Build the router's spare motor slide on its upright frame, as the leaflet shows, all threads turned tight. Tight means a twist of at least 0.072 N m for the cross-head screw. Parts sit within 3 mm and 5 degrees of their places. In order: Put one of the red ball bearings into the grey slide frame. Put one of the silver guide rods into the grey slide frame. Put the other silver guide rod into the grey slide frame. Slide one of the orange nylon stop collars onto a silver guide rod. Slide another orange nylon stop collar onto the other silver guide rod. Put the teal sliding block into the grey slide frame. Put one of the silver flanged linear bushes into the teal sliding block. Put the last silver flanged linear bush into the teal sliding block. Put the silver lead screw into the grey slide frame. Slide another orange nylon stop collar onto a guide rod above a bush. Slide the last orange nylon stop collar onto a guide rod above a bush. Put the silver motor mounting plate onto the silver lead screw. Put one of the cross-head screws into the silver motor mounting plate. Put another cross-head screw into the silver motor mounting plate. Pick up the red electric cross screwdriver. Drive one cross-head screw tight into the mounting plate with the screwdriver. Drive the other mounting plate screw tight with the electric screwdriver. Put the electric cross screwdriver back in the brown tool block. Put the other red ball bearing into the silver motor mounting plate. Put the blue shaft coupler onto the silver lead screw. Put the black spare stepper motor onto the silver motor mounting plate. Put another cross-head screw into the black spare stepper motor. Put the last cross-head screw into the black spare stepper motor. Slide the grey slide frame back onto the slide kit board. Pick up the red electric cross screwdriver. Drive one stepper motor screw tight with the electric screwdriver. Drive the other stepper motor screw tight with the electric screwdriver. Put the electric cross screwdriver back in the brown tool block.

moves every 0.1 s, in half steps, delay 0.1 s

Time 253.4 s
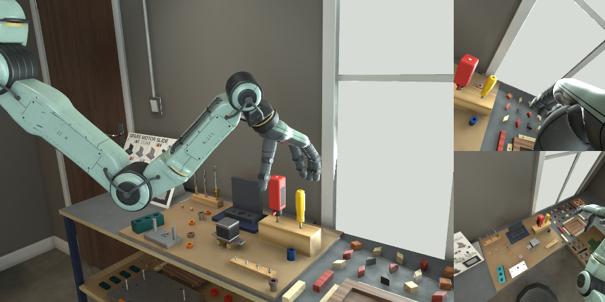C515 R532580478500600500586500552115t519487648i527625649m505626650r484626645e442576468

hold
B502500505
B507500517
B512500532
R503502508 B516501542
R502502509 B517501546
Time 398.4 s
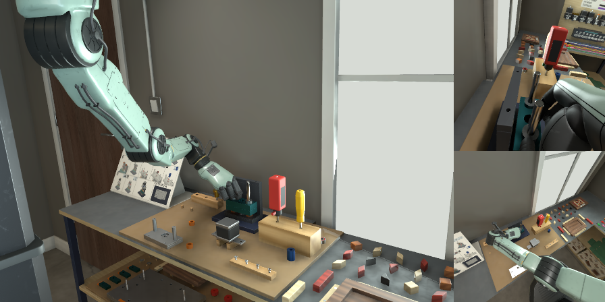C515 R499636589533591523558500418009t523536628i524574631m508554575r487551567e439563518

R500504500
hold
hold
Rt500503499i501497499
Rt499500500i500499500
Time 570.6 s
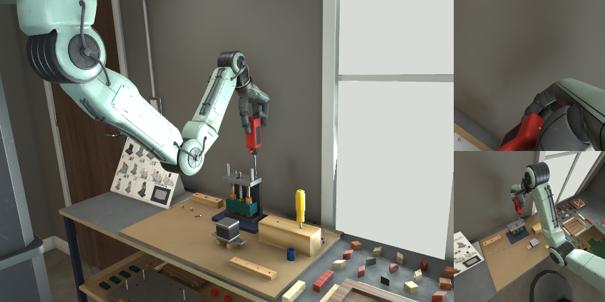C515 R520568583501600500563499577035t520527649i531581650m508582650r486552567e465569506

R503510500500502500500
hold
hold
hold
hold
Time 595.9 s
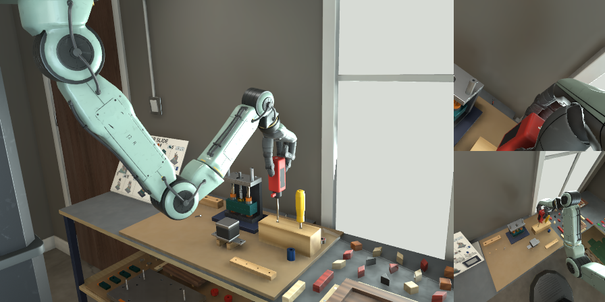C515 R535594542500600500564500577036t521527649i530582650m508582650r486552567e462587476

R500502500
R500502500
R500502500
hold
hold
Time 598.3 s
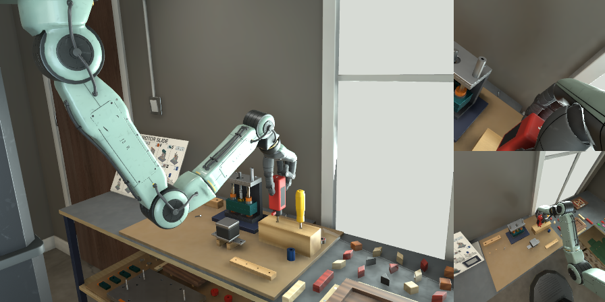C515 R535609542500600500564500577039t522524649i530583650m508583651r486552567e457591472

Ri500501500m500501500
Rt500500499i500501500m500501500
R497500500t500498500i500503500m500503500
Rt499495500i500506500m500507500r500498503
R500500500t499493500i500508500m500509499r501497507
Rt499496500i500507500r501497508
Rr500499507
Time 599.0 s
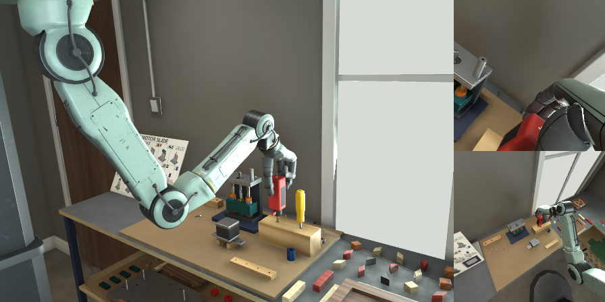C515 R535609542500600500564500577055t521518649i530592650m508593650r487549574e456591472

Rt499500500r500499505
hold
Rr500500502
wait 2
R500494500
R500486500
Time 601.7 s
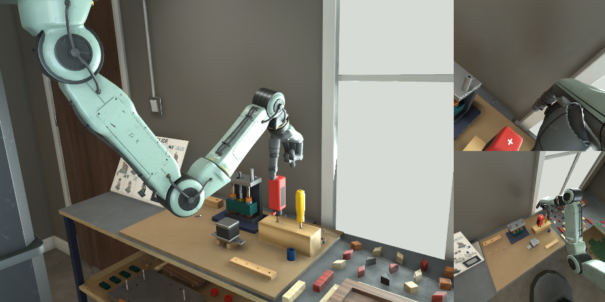C515 R539594542499600501558500581083t520487648i520625648m508554592r486549580e466585476

hold
hold
hold
R534496495501484502500t500507502i500492502
R567494489502468506500t500511502i500489502
R570502487503468508500t500513501i500488501
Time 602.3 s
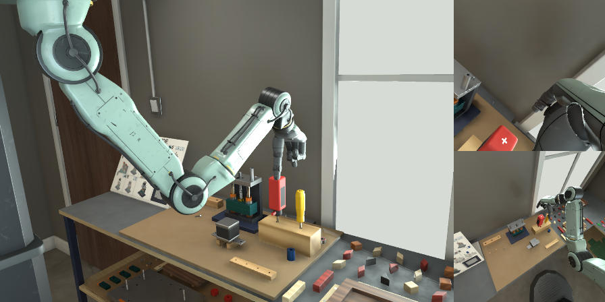C515 R546593541497600501548500588073t520493649i520618650m508553590r486549580e474581476

R554514489504474505500t500511500i500490500
R535514493504480502500t500509500i500490500
R520506497503488500500t500509500i500490498
R509502498500494500500t500508497i500490492
Rt500509491i501490487
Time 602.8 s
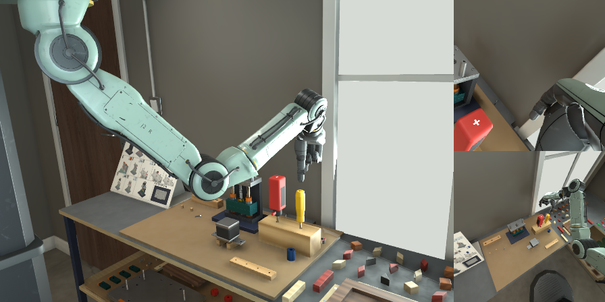C515 R555596539493600503533500594049t520508649i520601649m508553590r486549580e482575475

Rt501509486i502491484
Rt501508486i502491489
Rt502507488i501497494
Rt501506493i500497498
Rt501504497i501496500
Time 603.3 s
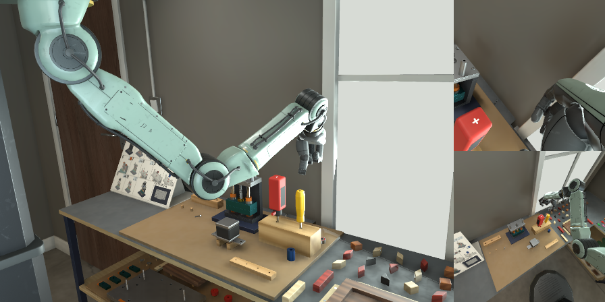C515 R555596539493600502532500595027t522524629i522588630m508553590r486549580e483575475

Ri500496500
Rt500501500i500498500
Rt500503500
Rt500502500i500498500e503506500
Rt500501500i500500501e505512504
R501498502t500501500i500501500e508516504
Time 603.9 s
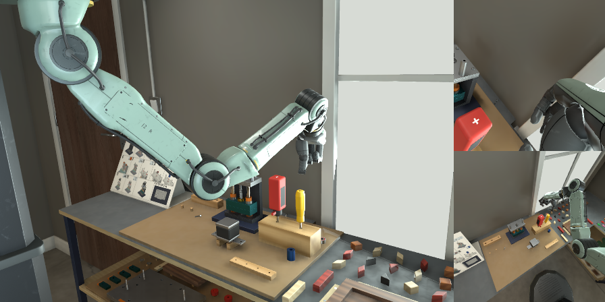C515 R555596539493600502532500595021t522527629i523584630m508553589r486549580e483575475

Ri500501500e508516504
R500498500e511518504
Re511522504
Re512524506
Re514524505
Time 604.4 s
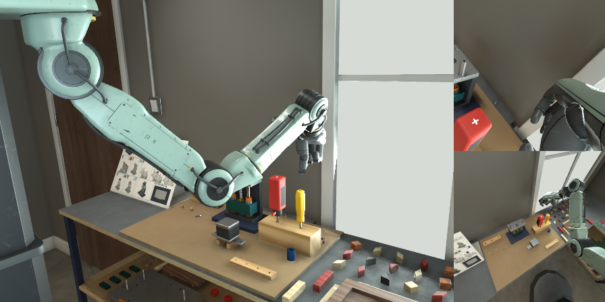C515 R555596539493600502532500595021t522528629i523584631m508553589r486549580e486582477

Re515524506
Re515524506
Re515524506
Re515522506
Re515522506
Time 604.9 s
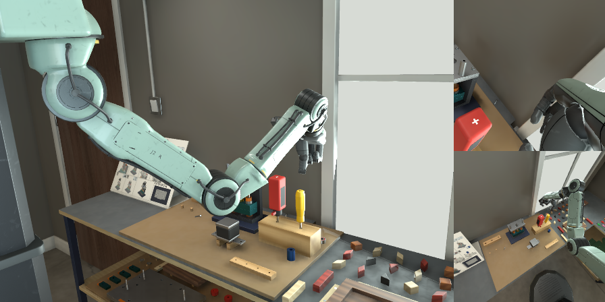C515 R555596539493600502532500595021t522528629i523584631m508553589r486549580e489587478

Re515522506
Re515522506
R500500500e515520506
Re514518505
Re511514504
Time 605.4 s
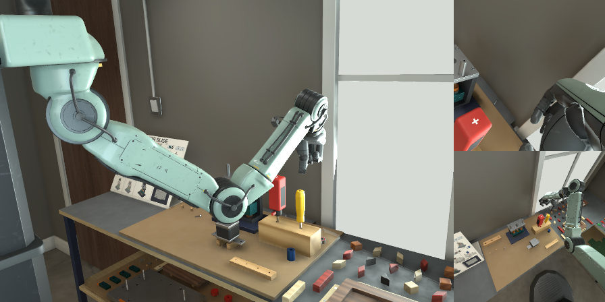C515 R555596539493600502532500595021t522528629i523584631m508553589r486549580e493593480

R500500500e508512504
Re507510502
R500502500
Re503504500
hold
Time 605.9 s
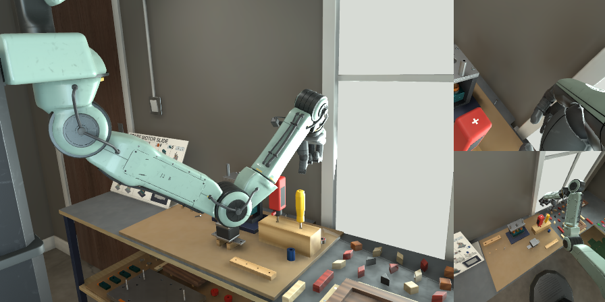C515 R556596539493600502532500595021t522528629i523584631m508553589r486549580e496596481

hold
hold
R522524496501486502500
R545548493502470506500
R552560493502468506500
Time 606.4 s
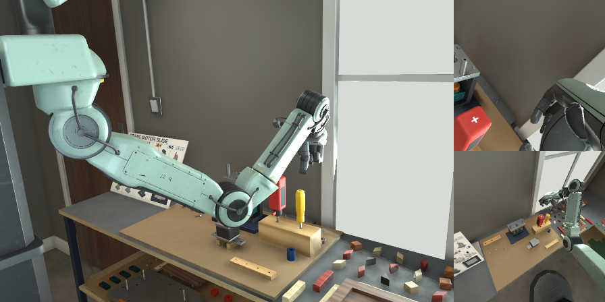C515 R559599539492600502525500597021t522528629i523584631m508553589r486549580e499593480

R547564492502472506500
R536572495501476504500
R529584495501480502500
R520600497501486502500
R512608499500494500500
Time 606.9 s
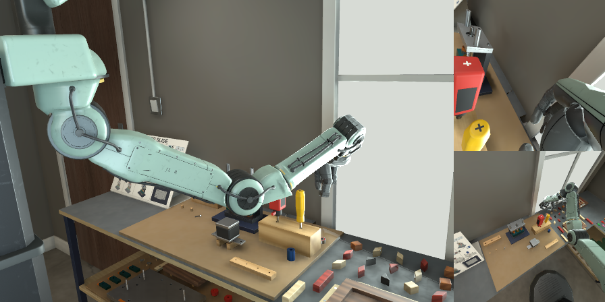C515 R568617537486599500502500600021t522528629i523584631m508553589r486549580e504587478

R504606499
R500602500
R498588501
R498564501
R500538500
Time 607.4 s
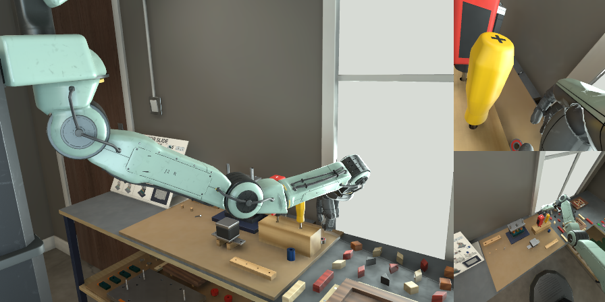C515 R570645537485599500500500600021t522528629i523584631m508553589r486549580e503589477

R500516500
hold
hold
R499514498
R498526497
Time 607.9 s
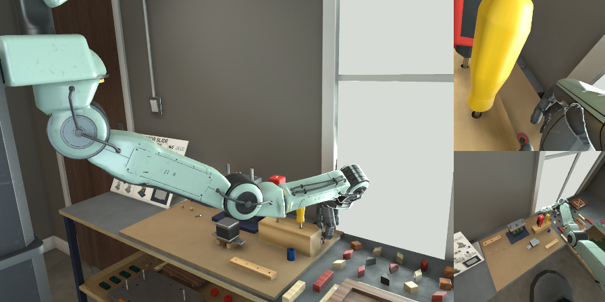C515 R570650537486599500500500600021t522528629i523584631m508553589r486549580e503590477

R499526498
R500522500
R500518500
R500516500
hold
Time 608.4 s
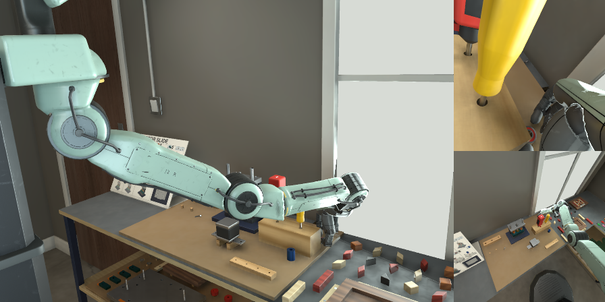C515 R570656537486599500500500600021t522528629i523584631m508553589r486549580e503589477

R500502500
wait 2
Rt500502500i500498500
Rt500505500i500495500
Ri501495500
Ri501495500
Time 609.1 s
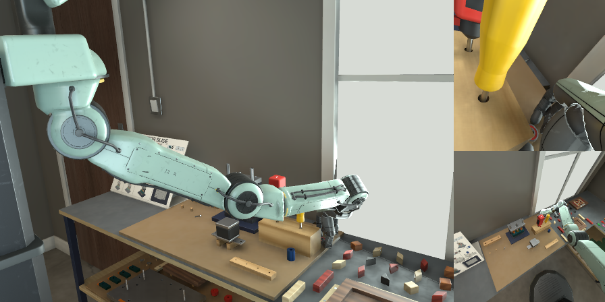C515 R570657537486599500500500600018t522530629i523582631m508553589r486549580e503589477

Rt500502500i501495500
Ri500495500
Rt500502500i500495500
Rt500499499i500499499
Rt501502498i501497498m500500498r500500498
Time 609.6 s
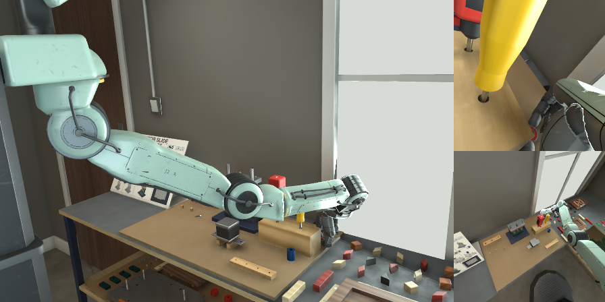C515 R570657537486599500500500600011t522534629i523575631m508552589r486549580e503589477

Rt501505498i501496497m500500496r500500496
hold
Rt500505499i501494498m500500496r500500497
Rm500500496r500500497
Rm500500496r500500497
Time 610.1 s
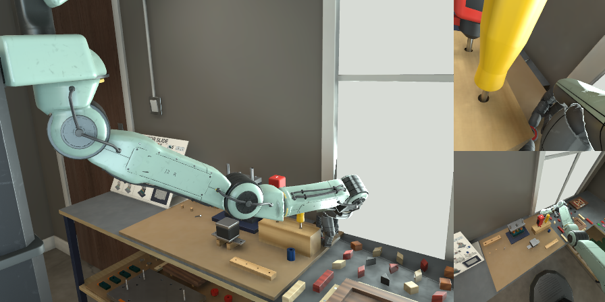C515 R570657537486599500500500600009t523535628i524575630m508553584r486549575e503589477

Rt500505498m500500496r500501497
Rm500500496r500501497
R500494500
R500486500m500501497r500501497
R500462500
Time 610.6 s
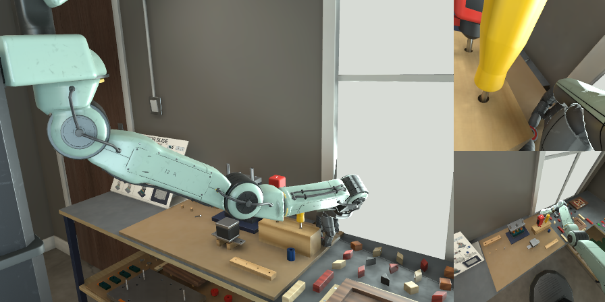C515 R570657537486599500500500600009t523535628i524575631m508553578r486550571e503589477

R499438498
R500416500500502500500m500501499r500501498
R498402501500504500500
R498394501500504500500
R500394500
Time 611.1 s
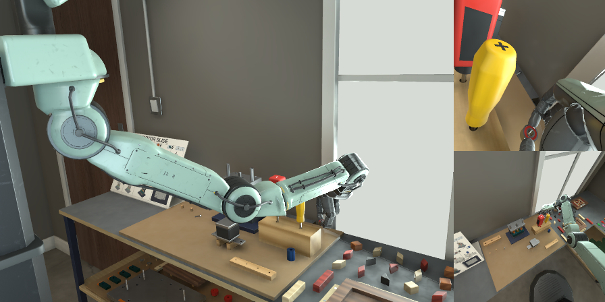C515 R570638537487599500502500600010t523536628i524575631m508554576r486551567e502591477

R500394500500502503500
R500394500500504503500
R498394501500504503500
R490398507498504501500
R470414523500504500500
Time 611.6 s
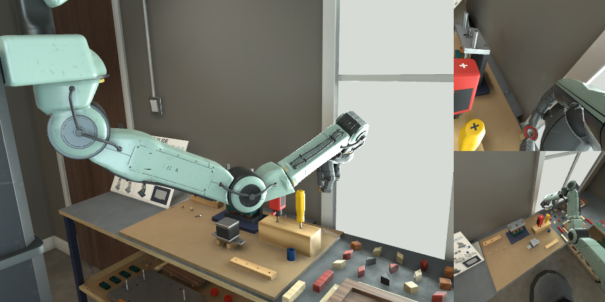C515 R569606537487599501505500600010t523536628i524575631m508555576r486551567e506583479

R446438541501504502500
R428468554500504503500
R419492562498504501500
R416502564
R416504564501502502500
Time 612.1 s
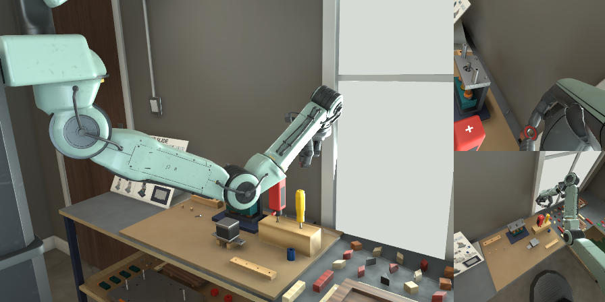C515 R554595548487599501509500600010t523536628i524575631m508555576r486551567e500587486

R417504563501504502500
R416502561
R416502561498502501500
R417504563498504501500
R416504564
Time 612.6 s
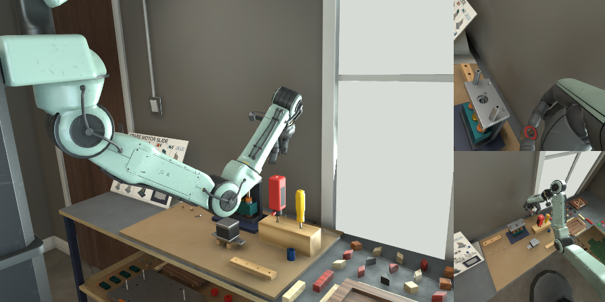C515 R528596567487599501513501599010t523536628i524575631m508555576r486551567e485597498

R417504563501502502500
R422516559501504502500
R430528553
R456542531500502500500
R484548509
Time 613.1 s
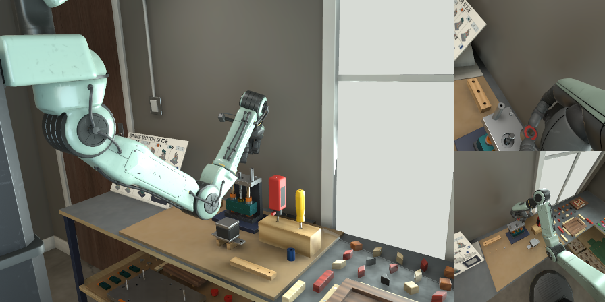C515 R508599582486599502516501599010t523536628i524575631m508555576r486551567e474602505

R502536499501502502500
R503516498
hold
hold
hold
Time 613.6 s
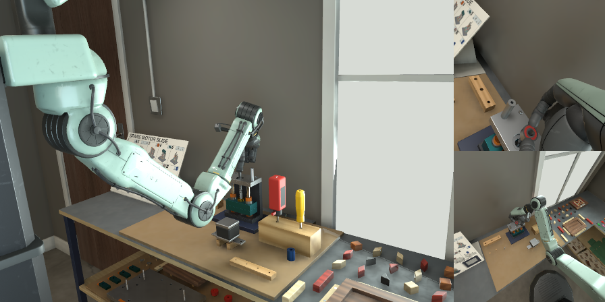C515 R506607584486599502517500599010t523536628i524575631m508555576r486551567e471606503

hold
hold
hold
R500504500500500497500
R500508500
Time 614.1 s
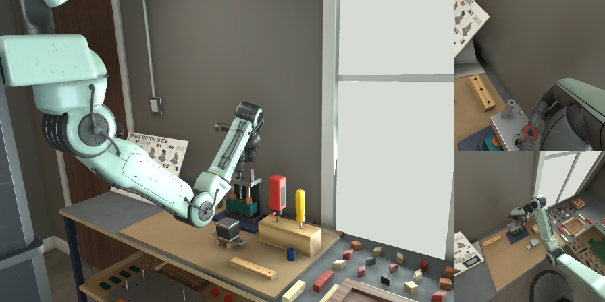C515 R507607583486599502517500599010t523536628i524575631m508555576r486551567e471606503

R498508501500500497500
R498506501
R500506500
hold
R500502500
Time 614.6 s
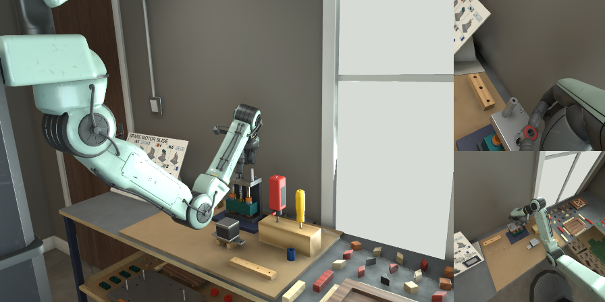C515 R507609584488599502517500599010t523536628i524575631m508555576r486551567e469607502

hold
hold
hold
R500508500
R499514498
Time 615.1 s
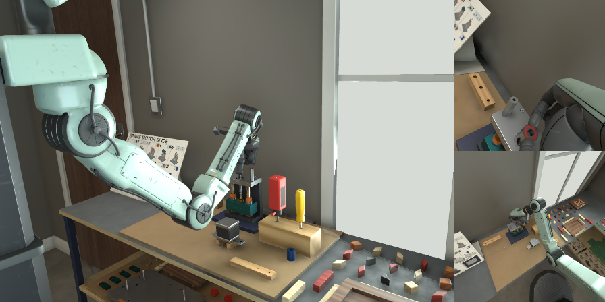C515 R507609584488599502517500599010t523536628i524575631m508555576r486551567e469607502

R499516498
R500514500
R498512501
R498510501
hold
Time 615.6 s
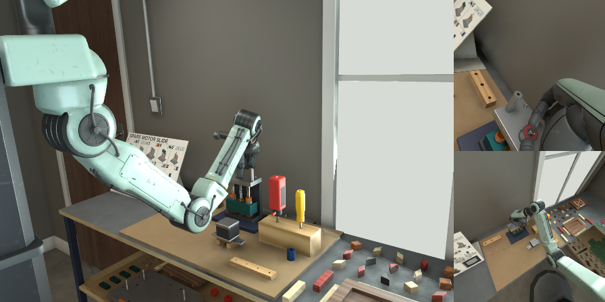C515 R506614584488599502517500599010t523536628i524575631m508555576r486551567e468609500

hold
hold
hold
R499500498498500501500
R499502498
hold
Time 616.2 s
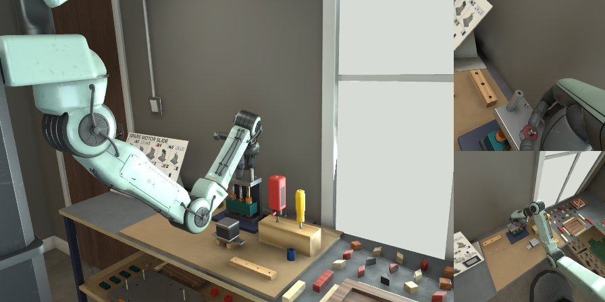C515 R506614583487599502517501599010t523536628i524575631m508555576r486551567e468609500

R500502500
hold
R500502500
R503502500
hold
R498500501
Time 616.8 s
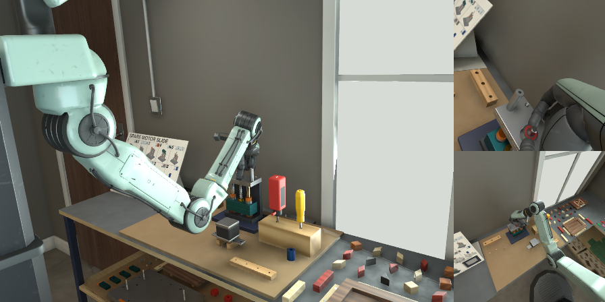C515 R506615584487599502517501599010t523536628i524575631m508555576r486551567e468609500

R496500501
R499500498
R503498498
R502498499
R497500500
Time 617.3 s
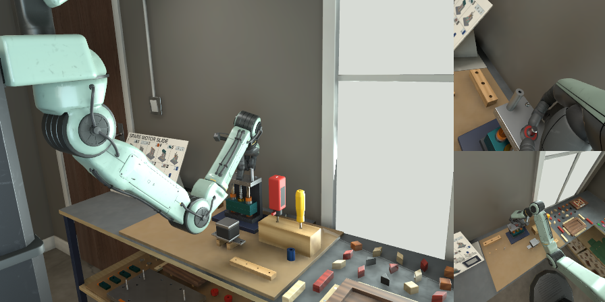C515 R506615583487599502517501599010t523536628i524575631m508555576r486551567e468609500

R499500498
R502500499
R499500498
hold
Rt499504499i501493497
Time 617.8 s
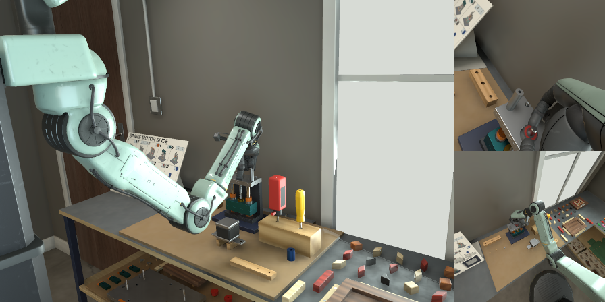C515 R506615583487599502517501599010t523536628i524575631m508555576r486551567e468610500

R500500500
hold
R500502500
hold
hold
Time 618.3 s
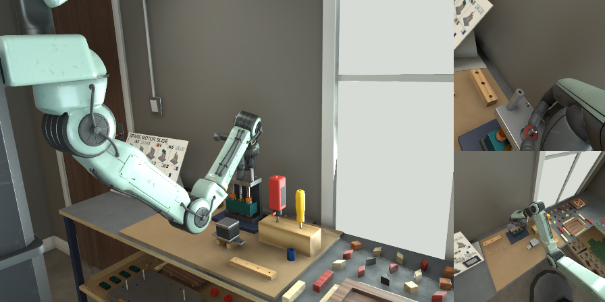C515 R506615584487599502517501599010t522535629i524575631m508555576r486551567e468610500

hold
Rt500502499i500496499
Rt500501500i500499500
Rt500499500i500501500
hold
